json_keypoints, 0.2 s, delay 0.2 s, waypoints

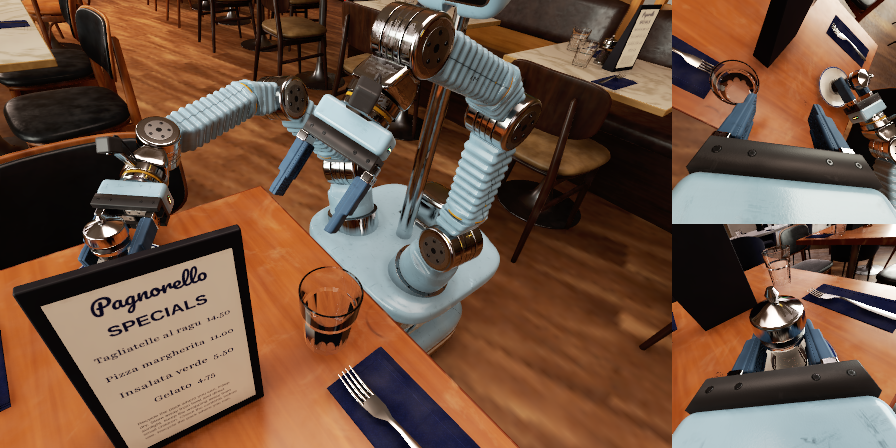R 727 77 56, 59 76 -26, 79 -61 0, 51. L 513 235 171, 64 4 -77, 35 -91 24, 74. Camera 726 535 454, -50 -57 -65, -79 60 8
{"right": {"points": [656.0, -15.2, 87.6, 698.8, 98.2, 56.5, 754.6, 55.1, 56.2]}, "left": {"points": [436.7, 229.7, 262.9, 529.6, 192.5, 181.7, 497.2, 277.4, 159.7]}}

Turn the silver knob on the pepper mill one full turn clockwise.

{"right": {"points": [655.8, -15.2, 87.8, 687.4, 106.9, 56.4, 766.2, 46.0, 56.8]}, "left": {"points": [436.8, 230.8, 262.7, 529.3, 192.9, 181.5, 497.8, 278.2, 159.7]}}
